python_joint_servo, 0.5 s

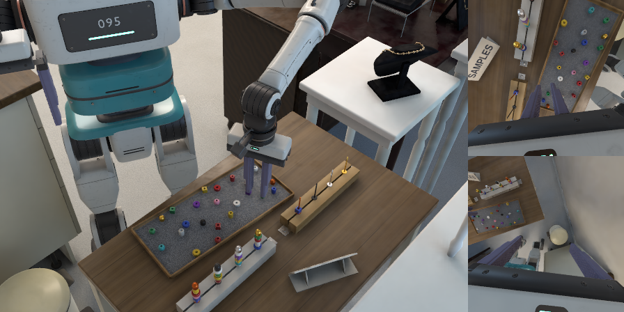R joints 142 36 -114 89 -50 101 -132, 426 -200 384, 0 0 -100, 0 -100 0, 128. L joints 111 47 -123 105 -80 70 11, 454 243 89, 0 0 -100, -65 -76 0, 25. Torso joints 389. Camera 1153 -35 966, -66 21 -72, 30 95 0
right.servo_j([2.474, 0.623, -1.984, 1.548, -0.869, 1.758, -2.304])
right.gripper.move(0.128)
left.servo_j([1.945, 0.813, -2.145, 1.828, -1.389, 1.227, 0.198])
left.gripper.move(0.025)
torso.move(0.389)

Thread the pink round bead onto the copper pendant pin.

left.servo_j([1.874, 0.635, -2.178, 1.969, -1.494, 1.089, 0.808])
